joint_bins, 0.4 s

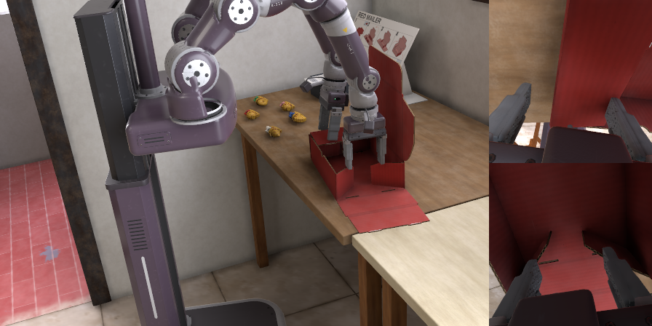R joints -12 45 26 85 1 23 -82, 464 -98 84, 0 1 -100, 100 6 0, 75. L joints -8 38 38 81 11 34 1, 411 115 90, -19 -8 -98, 7 -100 7, 91. Torso joints 771. Base. Camera 122 -1425 754, 2 90 -43, 99 -8 -11

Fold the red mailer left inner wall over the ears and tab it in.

128 128 128 128 128 128 128 206 130 130 131 124 154 129 102 201 128 128 128 128
